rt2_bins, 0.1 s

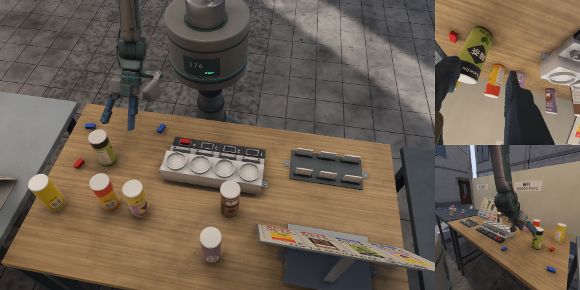R 548 -167 137, 68 0 -73, 1 100 1, 74. Base. Camera 1201 236 1017, -57 -10 -81, -16 99 -1

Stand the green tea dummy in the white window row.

0 131 117 133 128 126 128 35 128 128 128
